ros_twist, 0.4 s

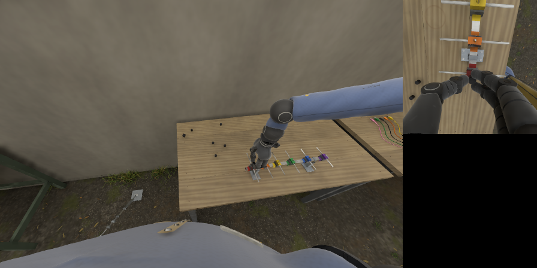R 539 -229 152, 1 0 -100, -95 -30 -1, 3, tips 0 -13 176, 15 11 178, -15 14 178. Base. Camera 133 5 834, 63 10 -77, 16 -99 0

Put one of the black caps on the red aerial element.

twist: {linear: {x: -0.002, y: -0.005, z: -0.008}, angular: {x: 0.00, y: 0.00, z: 0.00}}
gripper: {position: 0.000}
thumb: {thumb_x: 0.000, thumb_y: 0.000, thumb_z: 0.000}
index: {index_x: 0.000, index_y: 0.000, index_z: 0.000}
middle: {middle_x: 0.000, middle_y: 0.000, middle_z: 0.000}
cmd_vel: {linear: {x: 0.000, y: 0.000}, angular: {z: 0.000}}
